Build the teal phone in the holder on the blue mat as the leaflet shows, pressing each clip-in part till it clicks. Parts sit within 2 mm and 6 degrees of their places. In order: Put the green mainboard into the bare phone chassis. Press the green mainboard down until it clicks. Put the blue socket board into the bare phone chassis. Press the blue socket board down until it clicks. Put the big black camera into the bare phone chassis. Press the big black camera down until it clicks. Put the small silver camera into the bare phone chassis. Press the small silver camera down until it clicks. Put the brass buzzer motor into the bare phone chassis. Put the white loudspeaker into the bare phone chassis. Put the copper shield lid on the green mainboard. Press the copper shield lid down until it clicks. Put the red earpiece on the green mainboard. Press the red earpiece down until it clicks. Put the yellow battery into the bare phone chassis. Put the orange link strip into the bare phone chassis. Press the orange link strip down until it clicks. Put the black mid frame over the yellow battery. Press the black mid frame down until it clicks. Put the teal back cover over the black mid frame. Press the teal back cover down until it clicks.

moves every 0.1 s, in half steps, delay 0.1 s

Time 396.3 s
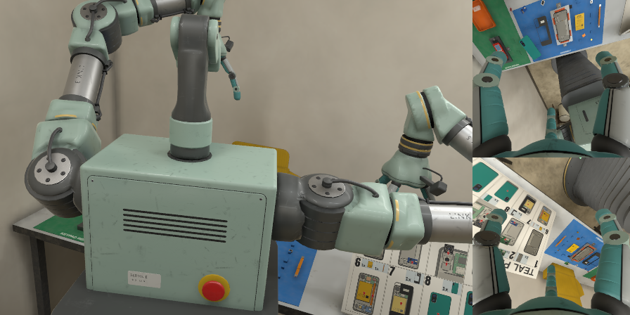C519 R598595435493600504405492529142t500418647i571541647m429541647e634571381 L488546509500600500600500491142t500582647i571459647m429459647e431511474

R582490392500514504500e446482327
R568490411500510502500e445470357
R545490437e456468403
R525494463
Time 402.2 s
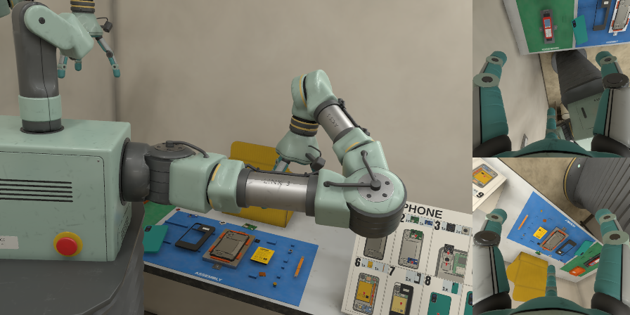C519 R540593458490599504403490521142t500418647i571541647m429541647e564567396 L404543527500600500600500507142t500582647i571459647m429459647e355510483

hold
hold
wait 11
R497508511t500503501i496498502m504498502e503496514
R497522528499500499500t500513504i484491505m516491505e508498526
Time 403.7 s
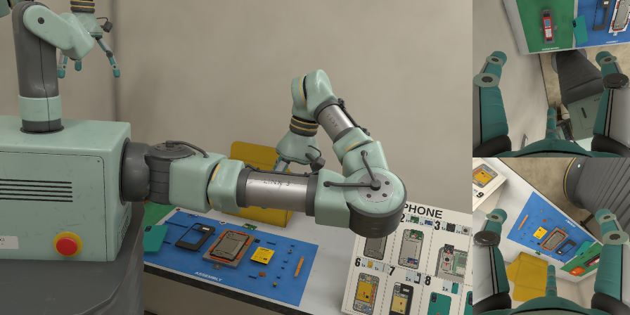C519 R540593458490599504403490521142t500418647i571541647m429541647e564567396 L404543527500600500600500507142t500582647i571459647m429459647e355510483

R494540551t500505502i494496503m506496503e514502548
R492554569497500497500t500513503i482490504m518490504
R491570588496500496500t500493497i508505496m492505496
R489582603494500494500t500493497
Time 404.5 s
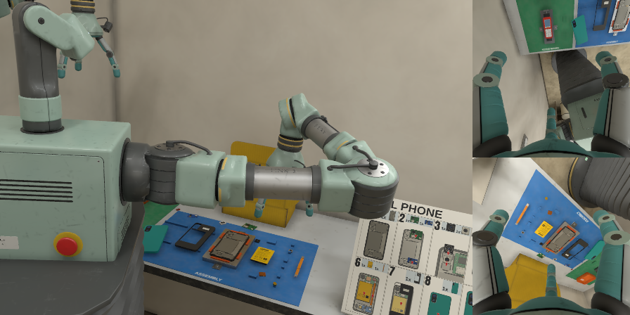C519 R538614484494600498402495521142t500420647i568540647m432540647e569570424 L404543527500600500600500507142t500582647i571459647m429459647e355510483

R488602627492500491500
R488602627490500490500
R488602627492500489500
R488600624493500490500e459540641
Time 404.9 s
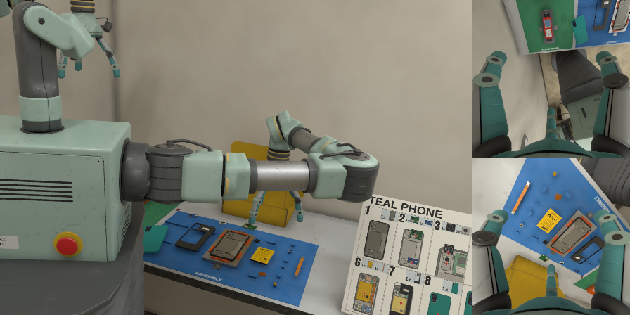C519 R537631504499600492402500521142t500420647i569540647m431540647e566575447 L404543527500600500600500507142t500582647i571459647m429459647e355510483

R488594616494500491500
R489584606496500493500
R491576588497500494500
R494568568
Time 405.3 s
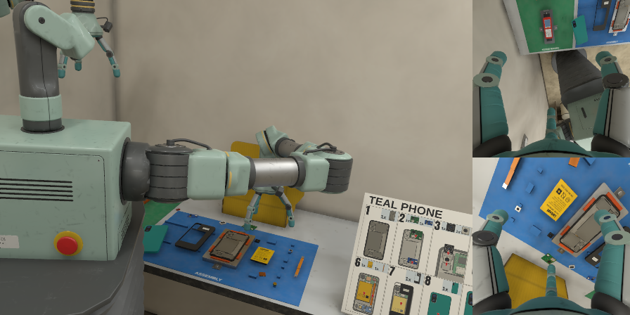C519 R536646522503599488402505521142t500420647i569540647m431540647e559581466 L404543527500600500600500507142t500582647i571459647m429459647e355509483

R495558544
R497546523
R497532508
hold
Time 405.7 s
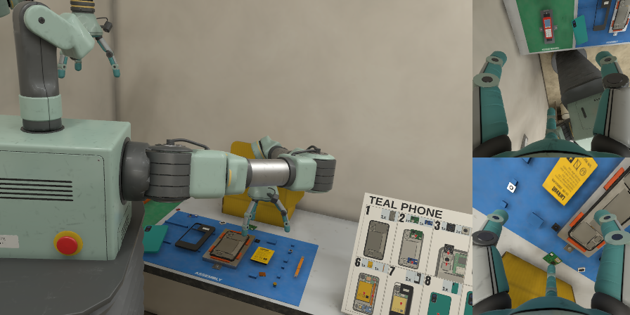C519 R535656530504599487402507521142t500420647i569540647m431540647e556585471 L404543527500600500600500507142t500582647i571459647m429459647e355509483

R499506499500500500500
R499500499
hold
hold
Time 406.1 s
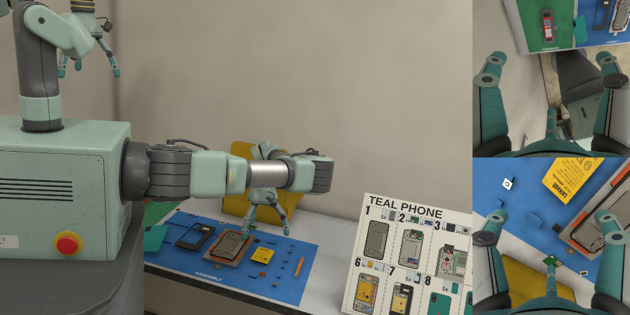C519 R535657530504599487402507521142t500420647i569540647m431540647e555585472 L404543527500600500600500507142t500582647i571459647m429459647e355509483

hold
R497504497
R497512497
R497516497
R499516499
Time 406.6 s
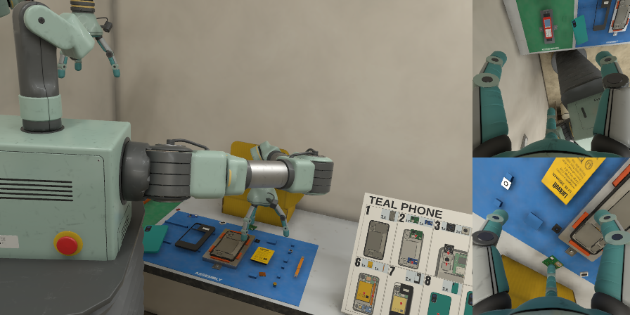C519 R535659530504599487402506521142t500420647i569540647m431540647e555586472 L404543527500600500600500507142t500582647i571459647m429459647e355509483

R499512499
R500510497
R504504493
R509500489
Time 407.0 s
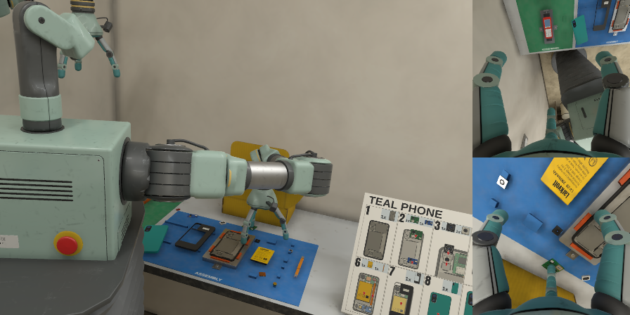C519 R535661529504599487402506521142t500420647i569540646m431541646e555587472 L404543527500600500600500507142t500582647i571459647m429459647e355509483

R514500483
R516498482
R517498480m501499501
R517498480m501498501
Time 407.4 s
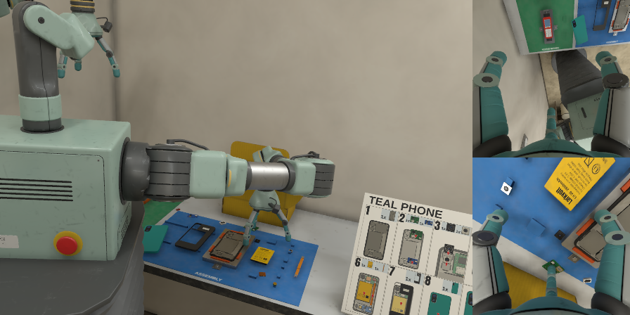C519 R538661527504599487402506521142t500420647i569540646m430542646e557587469 L404543527500600500600500507142t500582647i571459647m429459647e355509483

R517498480
R519498482m502497501
R519498482499500499500
R517498483m503497502
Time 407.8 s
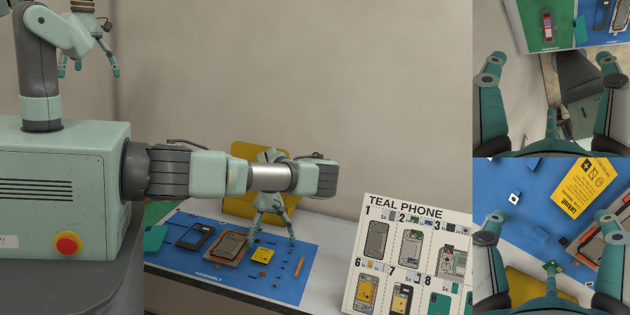C519 R541661525504599487402506521142t500420647i569540646m429541646e558586466 L404543527500600500600500507142t500582647i571459647m429459647e355509483

R516498482
R519498482m503497502
R527498479m504497502
R536500479
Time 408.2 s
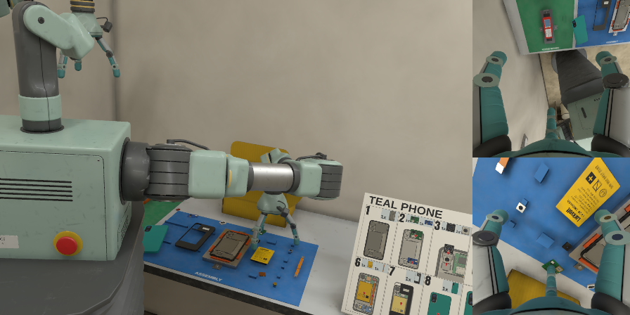C519 R544661523504599487402506520142t500420647i569540646m430541647e560585464 L404543527500600500600500507142t500582647i571459647m429459647e355509483

R545500478
R548500478m504497501
R551500478
R551500478
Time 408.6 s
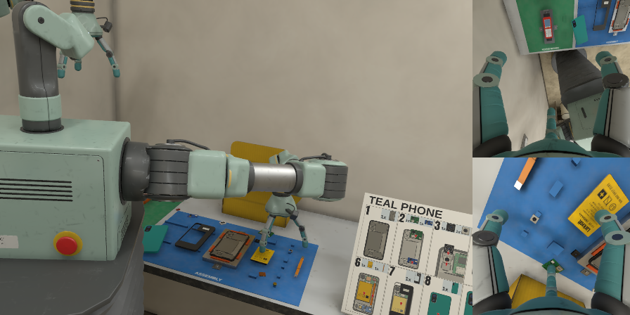C519 R552661519504599487402506520142t500420647i569540646m431540646e561584460 L404543527500600500600500507142t500582647i571459647m429459647e355509483

R552500476
R551500478m503496501
R552498476
R551498478
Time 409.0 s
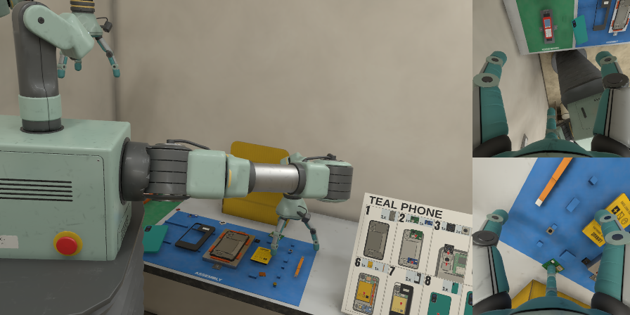C519 R559661517504599488402506520142t500420647i569540646m432540646e563583456 L404543527500600500600500507142t500582647i571459647m429459647e355510483

R551500478m502497502
R551500478
R551500478
R551500478
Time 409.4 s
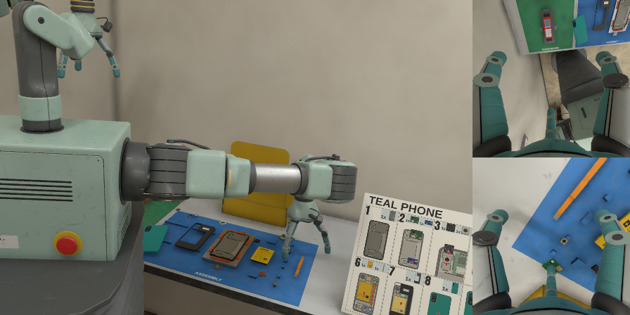C519 R567661514504599488402506520142t500420647i569540646m430540647e564582453 L404543527500600500600500507142t500582647i571459647m429459647e355510483

R551500478
R551500478
R551500478
R551500478
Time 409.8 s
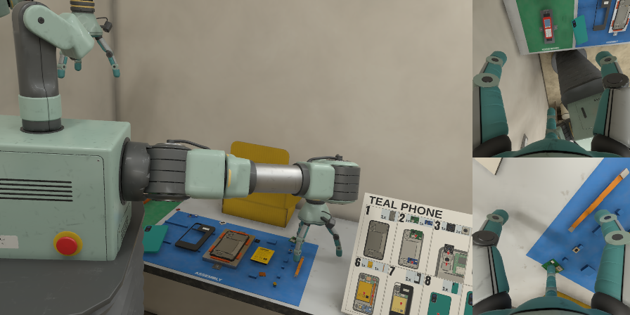C519 R575661511504599488402506520142t500420647i569540646m430540647e565581451 L404543527500600500600500507142t500582647i571459647m429459647e355510483

R552498476
R548498478
R535500482m504497501
R520498489
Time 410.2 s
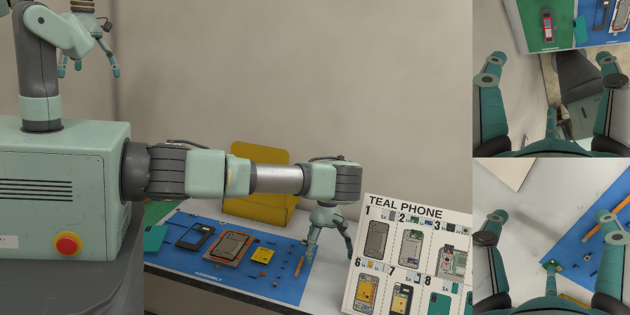C519 R582661508504599487402506520142t500420647i569540646m431540647e565580449 L404543527500600500600500507142t500582647i571459647m429459647e355510483

R509494494
R500488497
R499478499
R497470500m499500500
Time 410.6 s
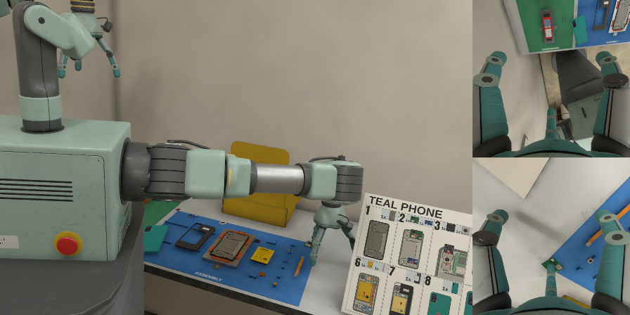C519 R583660507504599487402507521141t500420647i569540646m434538647e566580449 L405543527500600500600500507142t500582647i571459647m429459647e355510483

R497468497m498502499
R497472497m497502499
R497478497
R499486499
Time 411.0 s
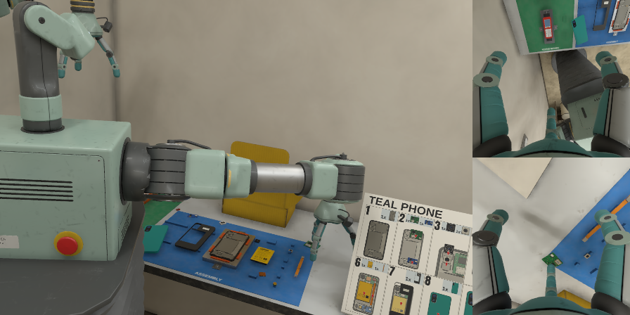C519 R583656507504599487402507521142t500420647i569540646m431539647e566579448 L404543527500600500600500507142t500582647i571459647m429459647e355510483

hold
hold
hold
R496492504501502499500t500504500i496497500m504498500
R493490510503504500500t500512500i489493500m511494500
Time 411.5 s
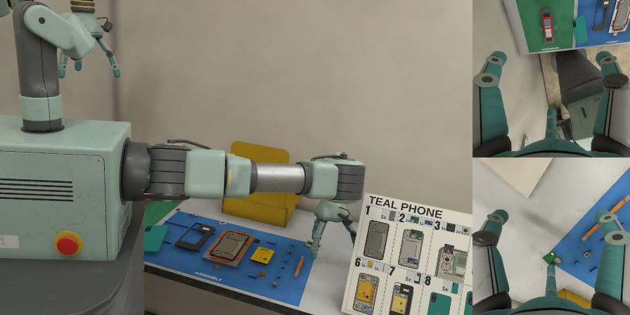C519 R583655507504599487402507521138t500423647i567539647m433538647e566579448 L404543527500600500600500507142t500582647i571459647m429459647e355510483

R490488518503508500500t500512500
R489488523504510499500t500509500i490494500m510495500
R486490528506516500500t500505500i490494500m510495500
R483492534508522500500t500504500i489494500m510494500
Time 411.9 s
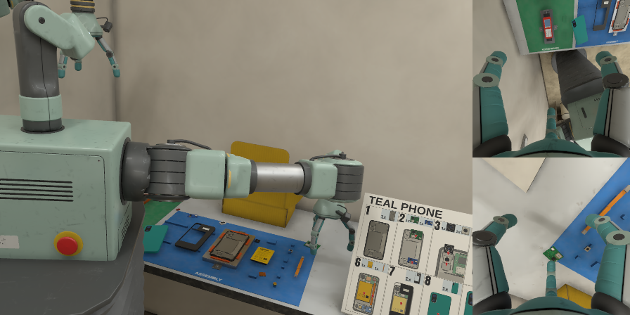C519 R582654511504599488404507526113t500434647i555532647m445532647e565579450 L404543527500600500600500507142t500582647i571459647m429459647e355510483

R480494539510526501500t500505500i490494500m510494500
R480496542511528500500t500507500i490494500m510494500
R480500545511530500500t500508500i490494500m510494500
R478502547513532502500t500509500i490494496m510494497
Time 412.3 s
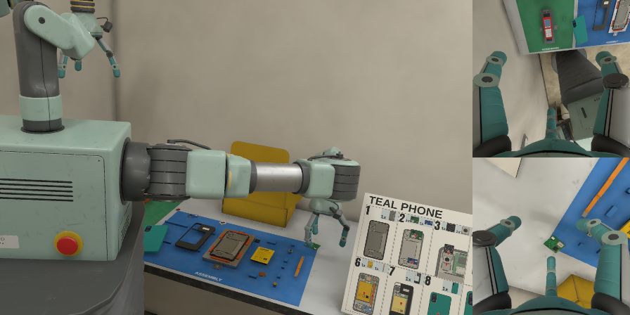C519 R579654518502600493408505540088t500442647i543524647m457525647e564581453 L404543527500600500600500507142t500582647i571459647m429459647e355510483

R480506542511530503500t500509499i490494492m510494492
R483512537510526501500t500509500i489494488m510494489
R486518528507520501500t500509499i496498494m504498494
R490520521506516500500t500512493i497498495m504498494
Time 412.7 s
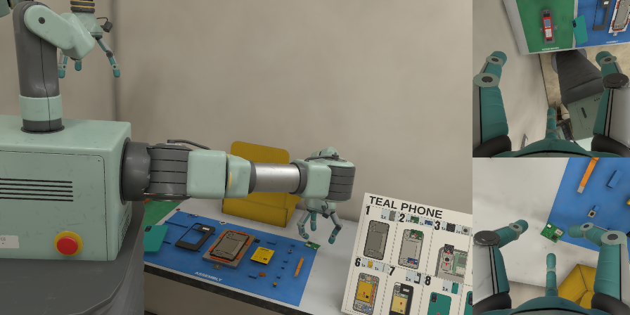C519 R577656524500600498415501553062t500453647i530517636m469518637e563583457 L404543527500600500600500507142t500582647i571459647m429459647e355510483

R491522514t500512490
R493520507503506500500t500510491i499500500m501500500
R496518501t500512497i489494494m511493494
R497516500t500497503i499500499m500500499
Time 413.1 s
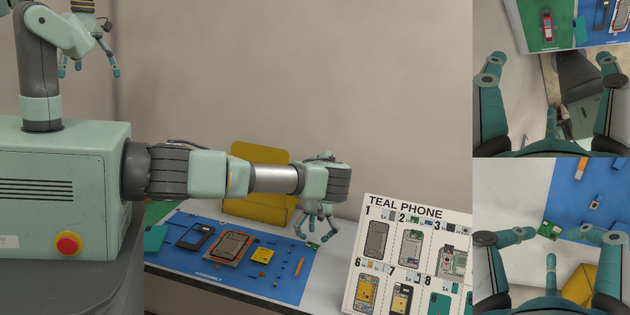C519 R576660526500600500418500557048t500468637i527516634m473516635e562585458 L404543527500600500600500507142t500582647i571459647m429459647e355509483

R499512499t500498499
R499508499t500497497i505503502
Rt500501496
R497500497t500501497
